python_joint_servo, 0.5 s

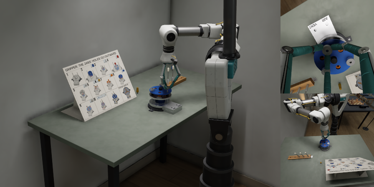R joints 52 90 -46 122 -89 92 -161, 358 -375 132, 0 0 -100, 97 22 0, 19, tips 0 -16 198, 14 8 198, -13 8 199. Torso joints 305. Base. Camera -204 1749 1043, 29 -87 -40, -95 -32 1
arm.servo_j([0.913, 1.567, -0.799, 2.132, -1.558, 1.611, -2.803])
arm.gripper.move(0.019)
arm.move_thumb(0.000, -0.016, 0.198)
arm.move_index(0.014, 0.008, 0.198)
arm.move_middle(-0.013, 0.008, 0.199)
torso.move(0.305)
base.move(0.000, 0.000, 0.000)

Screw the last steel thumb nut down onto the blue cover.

arm.servo_j([0.896, 1.570, -0.813, 2.133, -1.573, 1.585, -2.803])
arm.gripper.move(0.004)
arm.move_thumb(0.000, -0.010, 0.196)
arm.move_index(0.000, 0.001, 0.193)
arm.move_middle(-0.003, 0.005, 0.196)
